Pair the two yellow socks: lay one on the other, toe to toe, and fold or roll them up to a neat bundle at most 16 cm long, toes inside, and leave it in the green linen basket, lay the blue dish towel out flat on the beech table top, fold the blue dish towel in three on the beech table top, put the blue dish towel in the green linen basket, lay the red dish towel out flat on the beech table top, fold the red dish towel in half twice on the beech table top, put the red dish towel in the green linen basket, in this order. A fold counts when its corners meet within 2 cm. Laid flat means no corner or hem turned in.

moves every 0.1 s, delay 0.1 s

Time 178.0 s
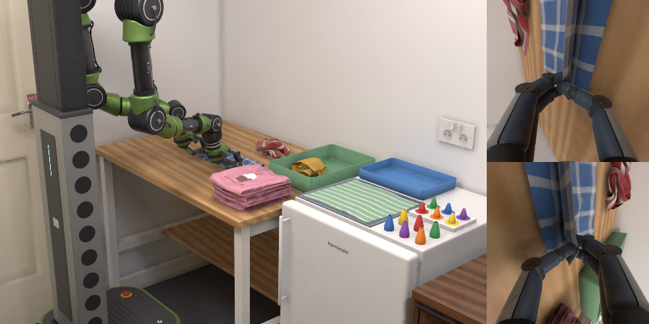C519 R490735904561564546551423539000t500499641i512511646m488511646e415662818 L454735952561564546449577461000t500497639i512489647m488490646e350662905

R486495491t500485504i500505501 L487495490t500521505
R479490486t500495501i500502500m500502500 L480490484t500506501
R475483482499500501500t500501500 L476483481500500501500t500499500i500499500m500499500
R483473488496500505500 L483472486496500505500t500496500
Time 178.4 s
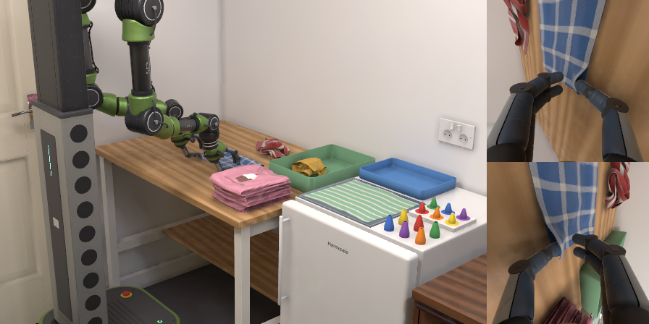C519 R486733900561564546552424539017t500481646i512515647m488515647e410662813 L449733949561564546449577461019t500520646i512485647m488485646e343662903

R495464496492499510500 L494464495492499510500t500497500
R507459504489499514500 L505458503489499514500
R512458508488498516500 L509459507488499516500
R510469507491499512500 L508469505491499512500
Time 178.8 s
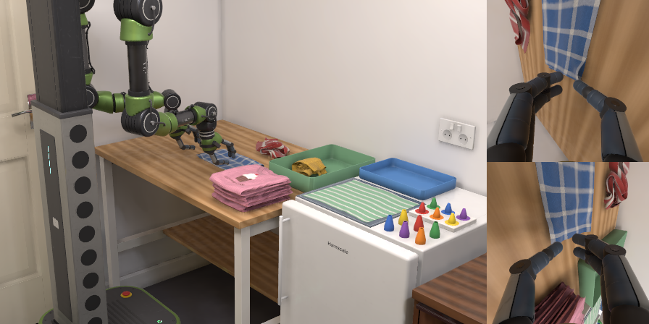C519 R484722899554574541559433545014t500484646i512515647m488515646e413662817 L447722947553574541442567455015t500517646i512485646m488485646e348662904

hold
R500492501498500503500 L501491500498500503500
hold
R499497499
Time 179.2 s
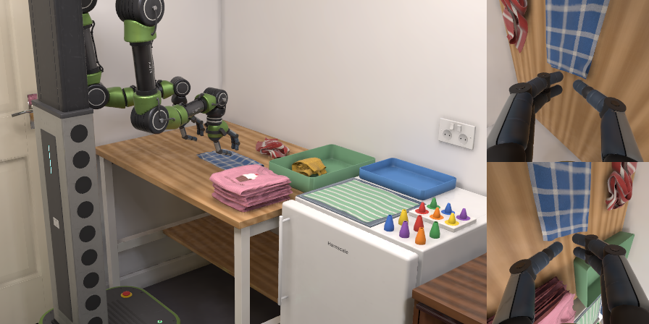C519 R486716900547581536564441549014t500484646i512515647m488515646e417662821 L448716948547581536436559450015t500516646i512485646m488485646e352662906

hold
hold
hold
R506507506499500501500t500496500i500504500m500504500 L508507505499500501500t500504500i500496500m500496500
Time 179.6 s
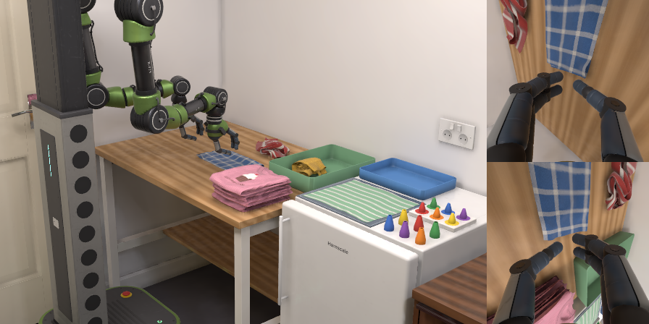C519 R486716900546581536564441549014t500484646i512515647m488515646e417662821 L448716948547581536436559450015t500516646i512485646m488485646e353662906

R511514513498500502500t500487500i500513500m500513500 L517514510499500502500t500513500i500488500m500487500
R516519518498500503500 L524519514498499503500i500488500
R519521521498500503500 L527522516498499503500
R519522521498500503500 L528523516497500503500
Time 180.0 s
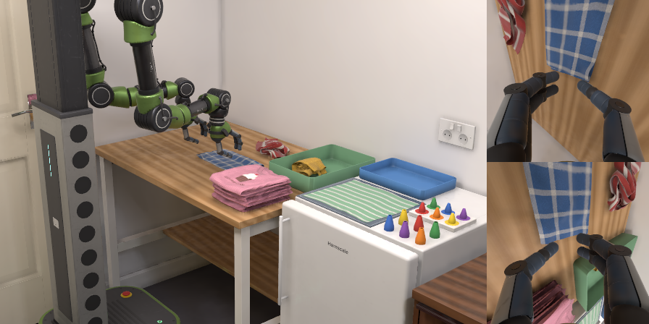C519 R489720904545582535565443550035t500473646i512525647m488525646e422661828 L454720951545582535435557449036t500527646i512475647m488474646e361660910

R518523520498500503500 L526523515497500503500
R513522515 L520521512
R509521510499499501500 L513521507
R504521505 L506520503
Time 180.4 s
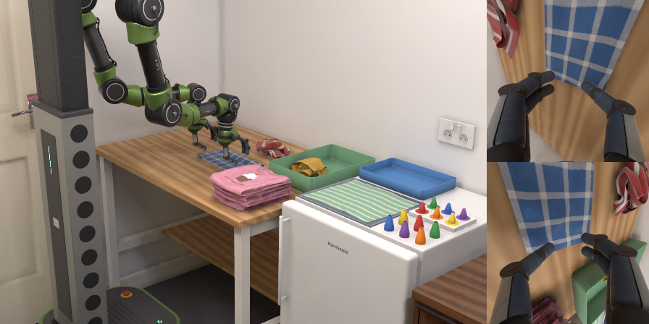C519 R495728910542585533567447552040t500471646i512528647m488528646e429659835 L462728956542585533434553448040t500529646i512472647m488472646e372657914

R501519501 L502519501
R500514500500500500500 L500514500
hold
hold
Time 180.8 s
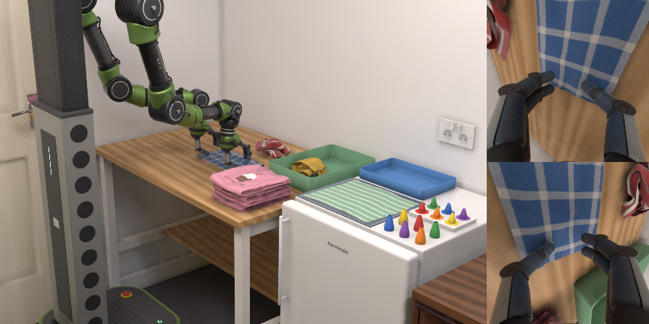C519 R496734911542585533567447552040t500471646i512528647m488528646e430658837 L463734956542585533433553448040t500529646i512472647m488472646e374657915

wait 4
R499499499
hold
hold
hold
R499500499
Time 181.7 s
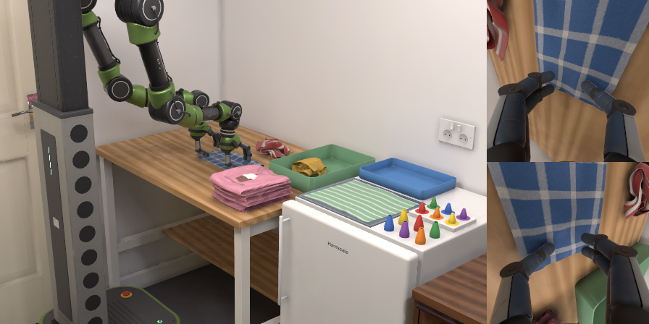C519 R496734911542585533567447552039t500471645i512528647m488528646e430658837 L463734956542585533433553448040t500529646i512472647m488472646e374657915

L499500500500500501500
R492501495t500499500 L492501495
R480501487 L480501487
R468501480 L468501478
R461500475 L460500473t500501500
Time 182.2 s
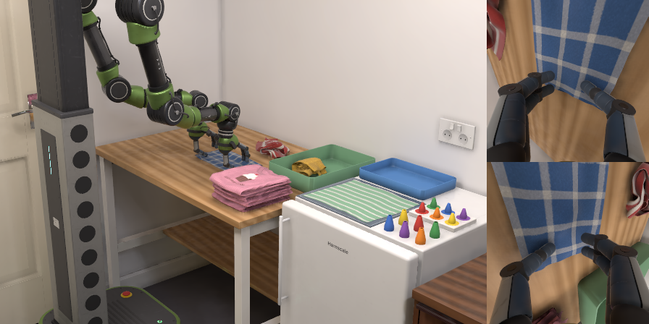C519 R491735908542585533567447552038t500473645i512528647m488528646e426660833 L459735953541585533433552447039t500528645i512472647m488472646e369658913

R459500473t500497501 L457500471t500502500
R459500473 L457500472
R459501473t500497501 L457501472t500502500
R459501473t500497501 L457501472
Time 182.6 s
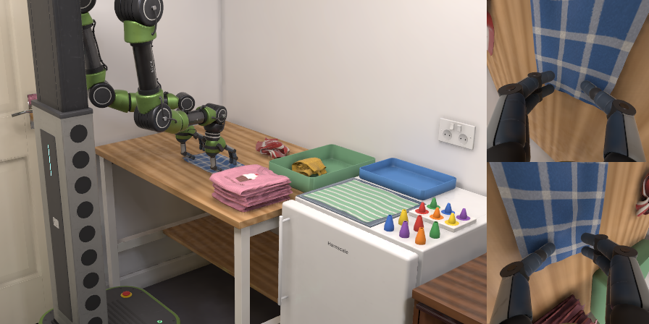C519 R477735899542585533567447552038t500472645i512528647m488528646e417662822 L444735943541585533433553448039t500528645i512472647m488472646e354661907

R459501473t500496501 L457502472t500502500
R459501473 L457502472t500503501
R458502472 L457501472
R459502472t500495501 L457501472t500504501
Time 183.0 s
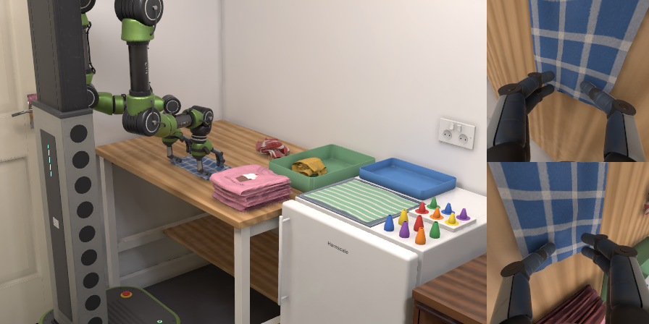C519 R465735891542585533567447552038t500473645i512528647m488528646e409662810 L432735935541585533433553448038t500527645i512472647m488472646e340662902

R459501472t500494501 L457501472t500505501
R459501472 L457501472
R459501472t500493501 L457501472
R459501472 L457501472t500506501
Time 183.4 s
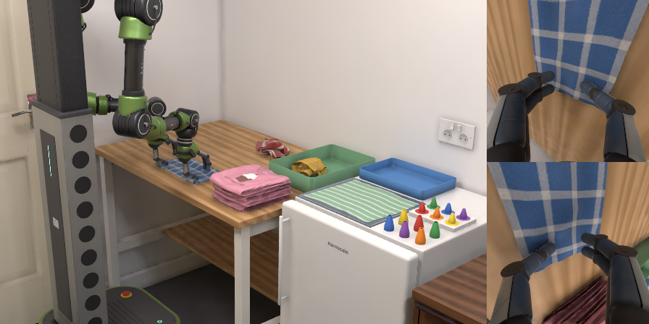C519 R452735883542585533567447552038t500473645i512528647m488528646e404660798 L418735927541585533433553448038t500527645i512472647m488472646e325660899

R458502472t500493501 L457501472
R458502473t500493501 L457502472t500506501
R466501477t500492501 L464502477
R478501485 L476502485t500506501
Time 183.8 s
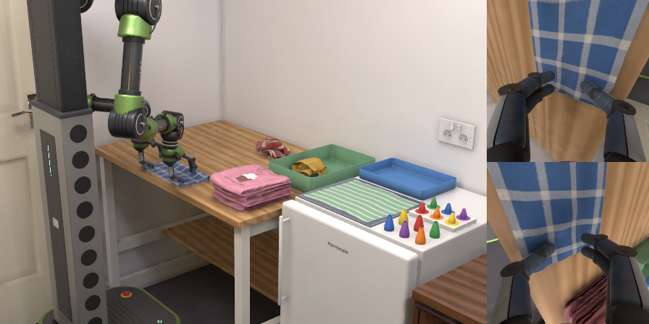C519 R440735874542585533567447552039t500472645i512528647m488528646e404656786 L405735918541585533433553448039t500528645i512472647m488472646e312656900

R490502492
Lt500507502
hold
Rt500492501
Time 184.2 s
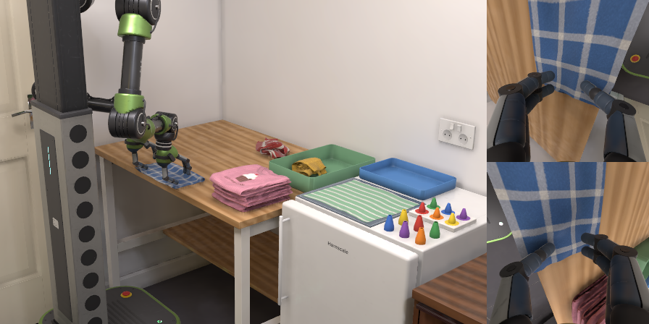C519 R437735873542585533567447552039t500472645i512528647m488528646e404655783 L402735916541585533433553448039t500528645i512472647m488472646e309655900

R499502498 L499502499t500508501
R494501495 L495502496t500508501
R490501492 L491502493
R490501492 L491502494
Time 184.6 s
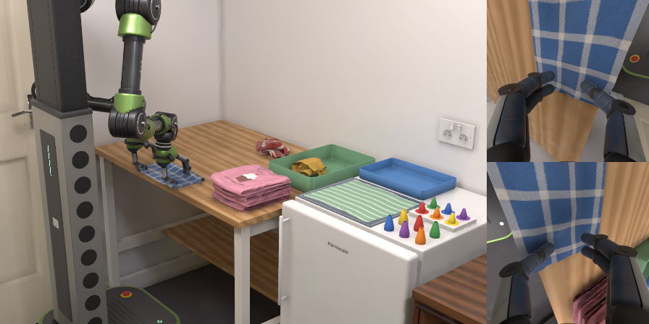C519 R436735872542585533567447552040t500471645i512528647m488528646e405655782 L401735915541585533433553448040t500529645i512472647m488472646e308654901

hold
hold
R499502499 Lt500508501
hold
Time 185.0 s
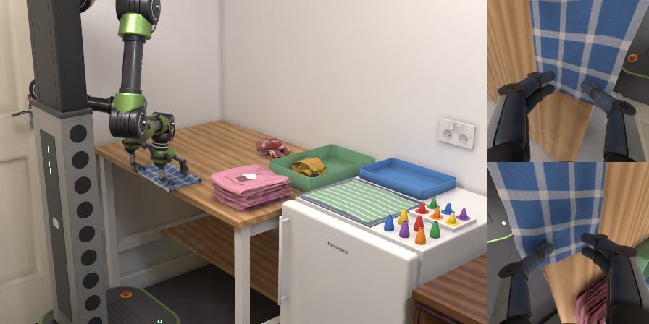C519 R434734870542585533567447552040t500470645i512528647m488528646e405654780 L400735914541585533433553447040t500529645i512472647m488472646e307654902

Rt500493502
Rt500492502i500502500m500502500 Lt500509501i500499500m500499500
R496493496t500491501 L495493497t500510501i500498500m500498500
R490479492t500491501 L489479492
R483475487502501497500 L483475487503501496500t500509501
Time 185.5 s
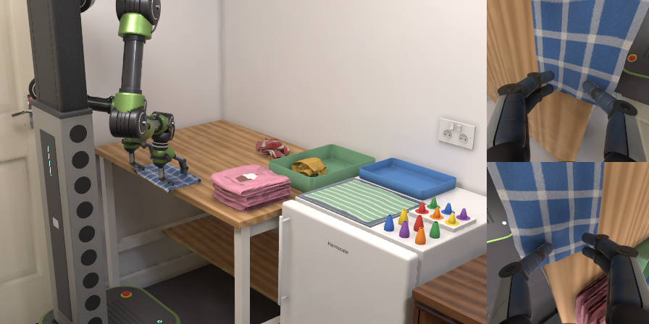C519 R433732869542585532567447552048t500464646i512529647m488530646e406654779 L399733913541585533433552447048t500536646i512471647m488471646e305653902

R479481483505501493500t500501500 L479481483506501492500t500499500
R481491484506500492500t500506499 L481491485507501490500t500494499
R488497489505500494500 L487497490t500493499
Rt500505499 Lt500495499
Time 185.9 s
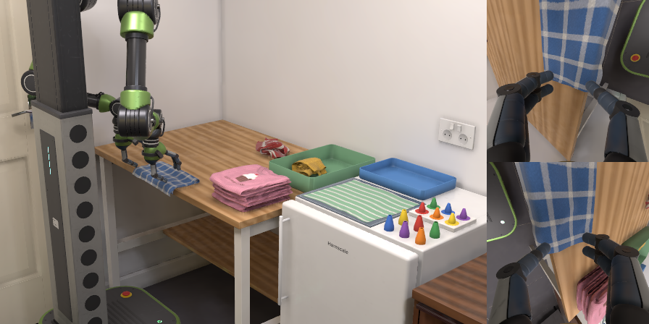C519 R427728865548580536563440549046t500467646i512530647m488530646e415650770 L393728909548579538437561452047t500534646i512470647m488470646e297648914

hold
hold
hold
hold
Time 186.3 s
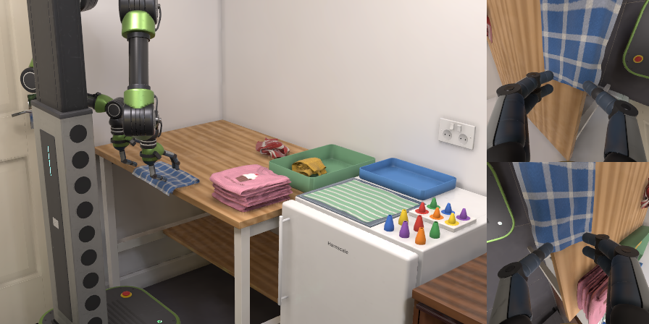C519 R427728864549579537563439548044t500469645i512530647m488530646e416649769 L393728909549579538438562452045t500532645i512470647m488470646e296648915

hold
hold
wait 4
R499502499501500499500t500499500i500501500m500501500 L499502499t500501500i500498500m500499500
R494512496503500497500t500491500i500509500m500509500 L494511495502500497500t500508500i500491500m500491500
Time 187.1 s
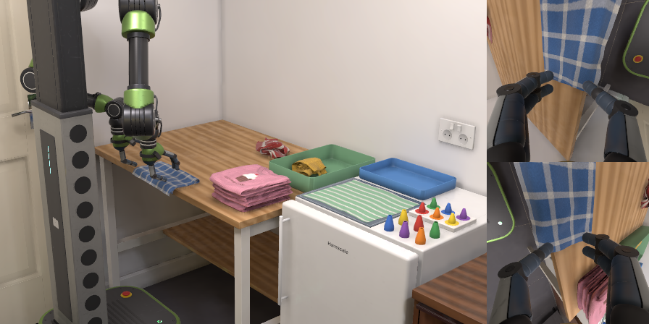C519 R427728864549579537563439548044t500469645i512530647m488530646e416649769 L393728909549579538438562452045t500532645i512470647m488470646e296648915

R488523492505499494500 L488522490505500494500i500491500
R484532490507499492500 L484532486506500492500t500507500
R485535491507499491500 L485535487506500491500
R495532498506499494500 L495532495504500493500
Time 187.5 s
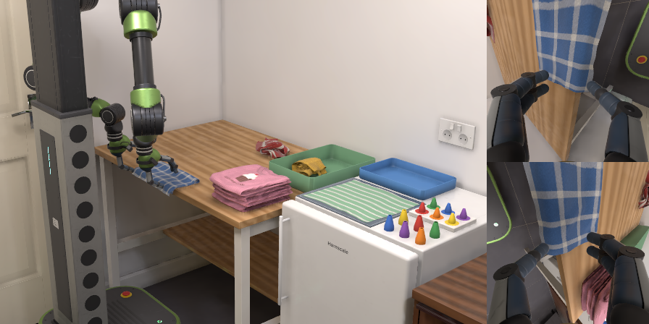C519 R424735862554573542558432545060t500461645i512538647m488538647e429649772 L389735906553573542442568455060t500539645i512462647m488462646e302647930

R506526506 L506525504
R515516512501500499500 L515516511
R519508515 L518508514
R515502511 L515503511
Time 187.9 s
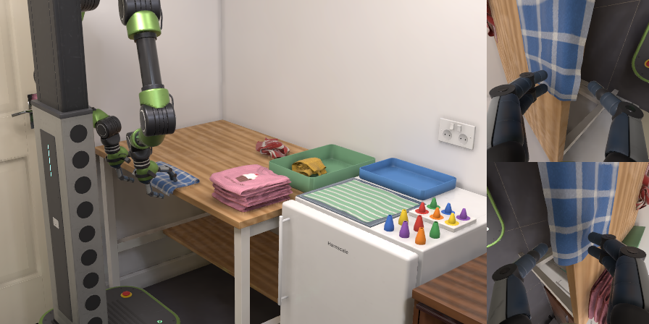C519 R426743864557569544555428543061t500460645i512538647m488538646e425651774 L391742907557570544445572457061t500540645i512462647m488461646e303649925

hold
R504500503 L504500504
hold
hold
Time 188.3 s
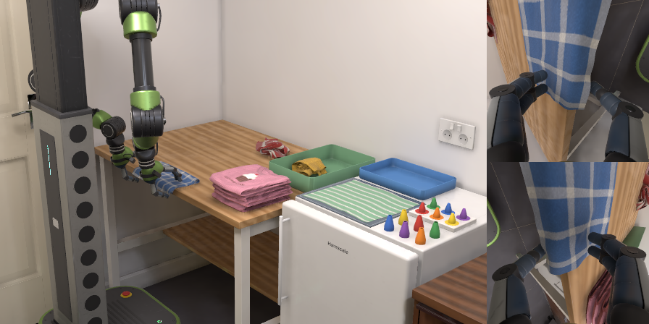C519 R429743866557569544555428543061t500460645i512538647m488538646e421652774 L394743909557570544445572457061t500540645i512462647m488461646e302650921

hold
hold
R498499499t500505500i500495500m500495500 L498499498501499500500t500495500i500505500m500505500
R497497498 L498497498
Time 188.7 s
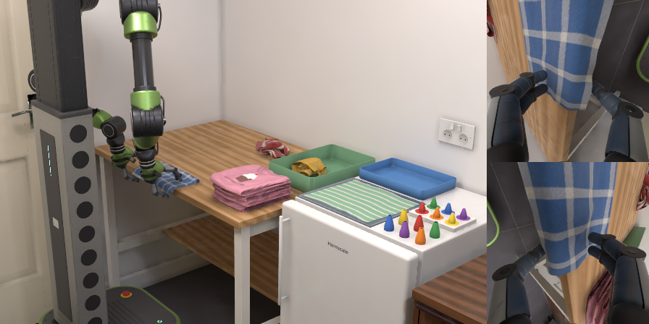C519 R429743867557569544555428543061t500460645i512538647m488538646e421652774 L394743909557570544445572457061t500540645i512462647m488461646e302650921

R497497497t500505500i500495500m500495500 L497497498t500495500i500505500m500505500
R498497498t500505500i500495500m500495500 L498497498t500495500i500505500m500505500
R498497498t500505500i500495500m500495500 L497497498t500495500i500505500m500505500
R497497498t500505500i500495500m500495500 L497497498t500495500i500505500m500505500
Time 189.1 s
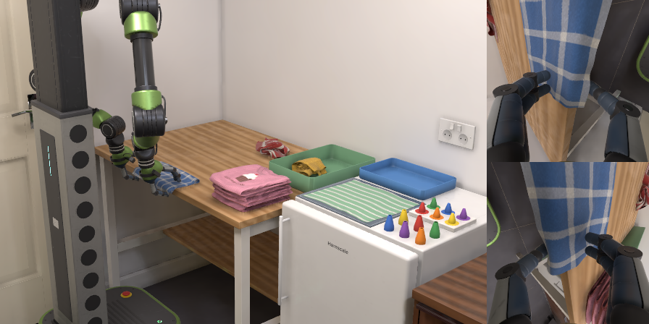C519 R428742866557570544555428543049t500466645i512533647m488533647e423651774 L393742909557569545446572457050t500534645i512467647m488467646e303650923

R497497498t500505500i500495500m500495500 L497498498t500495500i500505500m500505500
R497498498t500505500i500495500m500495500 L497498498t500495500i500505500m500505500
R498498498t500505500i500495500m500495500 L498498498t500495500i500505500m500505500
R498498498t500505500i500495500m500495500 L498498498t500495500i500505500m500505500
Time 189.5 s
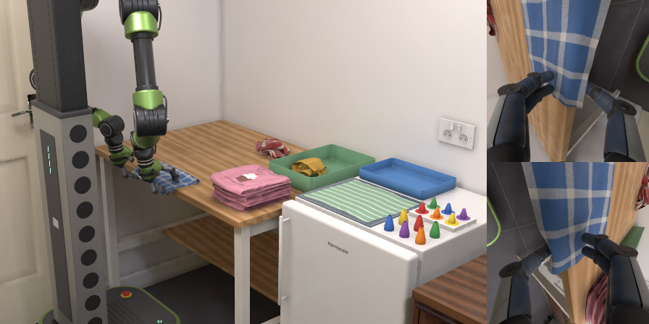C519 R427741865557569544555428543038t500472645i512527647m488527647e424651774 L393741908557569545446572457038t500528645i512473647m488473646e303649925

R498498498t500505500i500495500m500495500 L498498498t500495500i500505500m500505500
R497498498t500505500i500495500m500495500 L497498498t500495500i500505500m500505500
R497498498t500505500i500495500m500495500 L497497498t500495500i500505500m500505500
R498497498t500505500i500495500m500495500 L497497498t500495500i500505500m500505500
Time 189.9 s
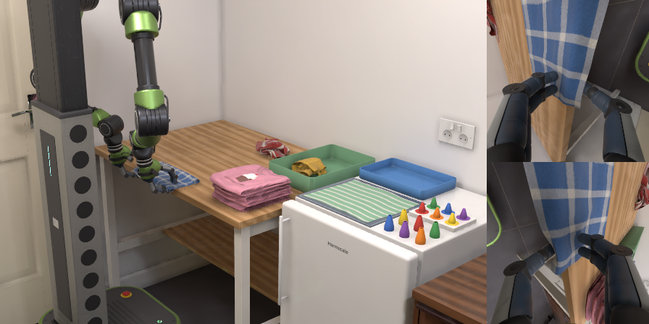C519 R426741865557569544555428543026t500478645i512521647m488522647e426651773 L392741908556569545446572457027t500522645i512478647m488478646e303649926

R498497498t500505500i500495500m500495500 L498497498t500495500i500505500m500505500
R498497498t500505500i500495500m500495500 L498498498t500495500i500505500m500505500
R497498498t500505500i500495500m500495500 L498498498t500495500i500505500m500505500
R497498498t500505500i500495500m500495500 L498498498t500495500i500505500m500505500
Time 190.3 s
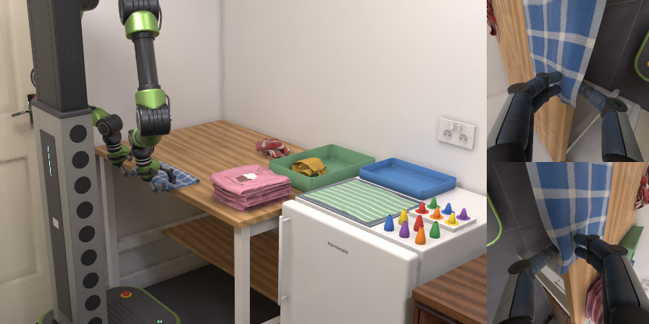C519 R426740864557569544555428543015t500483645i512516647m488516647e427650773 L391740907556569545446572457016t500517645i512484647m488484647e303649928

Rt500505500i500495500m500495500 L498498498t500495500i500505500m500505500
R498498499t500505500i500495500m500495500 Lt500495500i500505500m500505500
R499499499t500505500i500494500m500495500 Lt500495500i500505500m500505500
Rt500505500i500494500m500495500 Lt500495500i500505500m500505500
